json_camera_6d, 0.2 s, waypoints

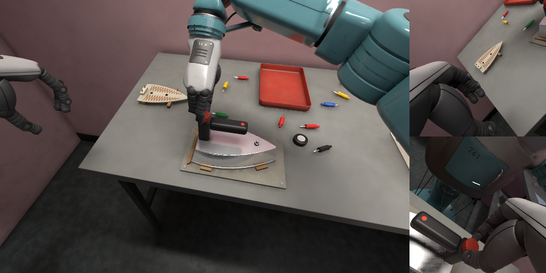R -2 -48 396, -1 64 77, -30 73 -61, 10, tips 16 29 124, 15 64 126, 7 45 63. L -281 -37 347, -1 63 78, -33 73 -60, 42, tips 15 -18 124, 24 -75 125, 6 -75 125. Base. Camera 1205, 0 -63 -77
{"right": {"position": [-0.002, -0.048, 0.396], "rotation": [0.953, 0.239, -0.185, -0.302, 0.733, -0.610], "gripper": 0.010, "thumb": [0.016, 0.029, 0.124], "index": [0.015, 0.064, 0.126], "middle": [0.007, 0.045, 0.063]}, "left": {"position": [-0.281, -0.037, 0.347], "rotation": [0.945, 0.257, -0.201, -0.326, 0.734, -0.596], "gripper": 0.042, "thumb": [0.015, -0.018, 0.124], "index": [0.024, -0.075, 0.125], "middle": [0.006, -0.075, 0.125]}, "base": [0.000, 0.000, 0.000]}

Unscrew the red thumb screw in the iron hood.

{"right": {"position": [-0.002, -0.048, 0.398], "rotation": [0.994, -0.086, 0.071, 0.111, 0.770, -0.628], "gripper": 0.000, "thumb": [0.017, 0.044, 0.119], "index": [0.018, 0.046, 0.120], "middle": [0.007, 0.045, 0.063]}, "left": {"position": [-0.280, -0.037, 0.347], "rotation": [0.945, 0.256, -0.202, -0.326, 0.734, -0.595], "gripper": 0.043, "thumb": [0.015, -0.018, 0.124], "index": [0.024, -0.076, 0.125], "middle": [0.006, -0.075, 0.125]}, "base": [0.000, 0.000, 0.000]}
